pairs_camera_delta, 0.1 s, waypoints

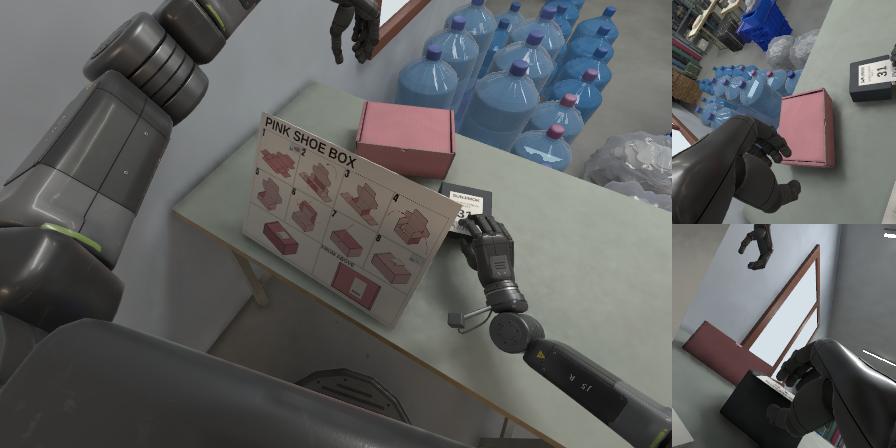R 281 20 694, -9 -41 91, -6 -91 -41, 31, tips 15 24 124, 21 69 125, 4 70 126, -12 70 122, -27 72 109. L 29 -324 611, -13 55 83, -92 25 -31, 30, tips 15 -24 124, 21 -69 125, 4 -70 125, -13 -70 121, -27 -72 110. Base. Head 17 56. Camera 667, 0 -55 -83

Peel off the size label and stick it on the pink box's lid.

R: position x=+0 y=-5 z=+4 rotation rx=-0.1 ry=+0.0 rz=+0.1 grip=-1 thumb thumb_x=+0 thumb_y=+1 thumb_z=+0 index index_x=+0 index_y=-1 index_z=+0 ring ring_x=+0 ring_y=+0 ring_z=+0 little little_x=+0 little_y=+0 little_z=+0 | L: position x=+0 y=+0 z=+0 rotation rx=-0.1 ry=-0.5 rz=-0.1 grip=+1 thumb thumb_x=+1 thumb_y=-1 thumb_z=+0 index index_x=+0 index_y=+0 index_z=+0 middle middle_x=+0 middle_y=+0 middle_z=+0 ring ring_x=+0 ring_y=+0 ring_z=+0 little little_x=+0 little_y=+0 little_z=+0 | base forward=+0 left=+0 turn_left=+0.0 | head pan=+0.2 tilt=-0.6
